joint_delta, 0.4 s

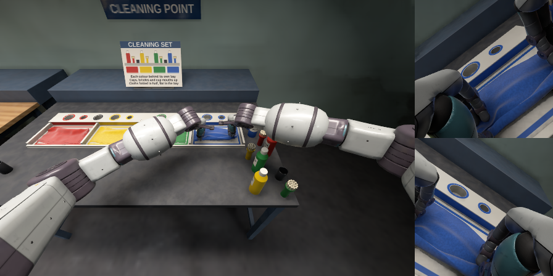R joints 95 42 -90 100 37 -64 71, 797 -136 54, 3 0 -100, 100 0 3, 0, tips 20 56 150, 30 67 153, 6 64 152. L joints 76 30 -65 94 29 -69 51, 805 38 25, 2 -1 -100, -99 14 -2, 17, tips 22 -43 150, 30 -79 153, 6 -82 153. Torso joints 472. Base. Head 0 46. Camera 201 0 634, 70 0 -72, 0 -100 0

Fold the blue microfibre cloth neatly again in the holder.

R500500500499500500500500t504510496i499489495m500499500 L498500499497500502500491t500495500i500506499m500504500 B500500500 E500500
